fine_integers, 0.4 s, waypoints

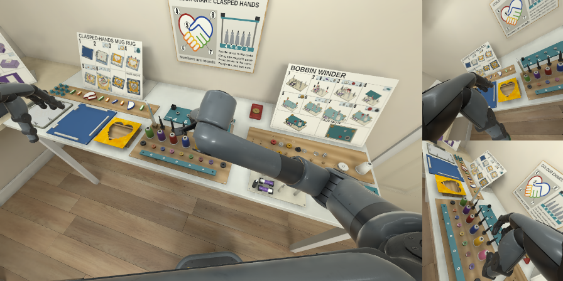R 499 -2 202, 0 0 -100, 97 24 0, 24, tips 17 19 107, 26 74 109, 6 44 75, -13 40 66. L 481 399 324, 0 1 -100, -100 -1 0, 96, tips 17 13 122, 29 -106 123, 6 -107 125, -18 -107 121. Base. Head -5 52. Camera 125 -6 645, 61 -5 -79, -9 -100 0
49850,-212,20207,19388,24673,-23,2367,1749,1859,10740,2646,7397,10866,560,4354,7491,-1308,3980,6622,48080,39891,32400,-22251,22120,78,9600,1686,1264,12196,2906,-10598,12349,560,-10690,12459,-1799,-10702,12099,0,0,0,-861,9063

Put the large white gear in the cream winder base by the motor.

49834,-232,20202,19438,24643,-21,2434,1763,1812,10770,2635,7376,10843,560,4413,7516,-1358,4004,6610,48068,39860,32417,-22215,22215,2,9600,1685,1264,12196,2906,-10598,12349,560,-10690,12459,-1799,-10702,12099,1,0,-2312,-883,9053
